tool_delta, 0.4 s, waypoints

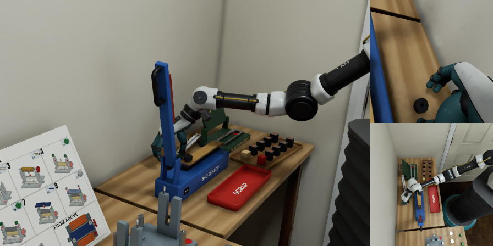R 0 702 1583, 0 100 0, -97 0 -25, 52, tips 15 13 124, 24 80 125, 7 81 125, -10 41 61, -22 40 55. Base. Camera 748, 2 34 94, 100 -7 0

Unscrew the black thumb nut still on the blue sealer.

R513498422500500537501t500499500i500500500m500500500r500499505l500500504 B500500500
